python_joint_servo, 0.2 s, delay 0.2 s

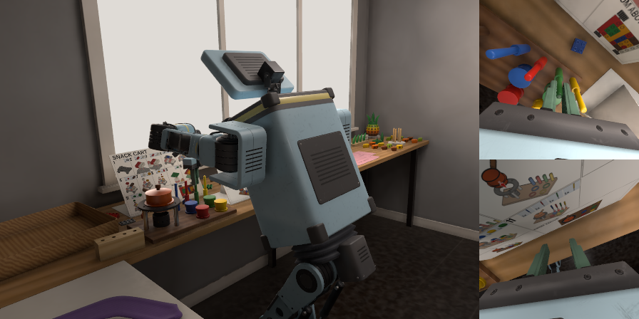R joints 113 67 -98 112 -94 82 -121, 448 -351 102, 0 0 -100, -24 -97 0, 40. L joints 119 9 -103 72 99 -80 84, 560 25 127, -1 0 -100, 38 -92 0, 11. Torso joints 429. Base. Camera -732 959 584, 71 -67 -22, -69 -72 -4
right.servo_j([1.972, 1.169, -1.708, 1.957, -1.634, 1.429, -2.111])
right.gripper.move(0.040)
left.servo_j([2.080, 0.163, -1.803, 1.255, 1.732, -1.393, 1.458])
left.gripper.move(0.011)
torso.move(0.429)
base.move(0.000, 0.000, 0.000)

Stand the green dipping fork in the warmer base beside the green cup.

left.gripper.move(0.026)
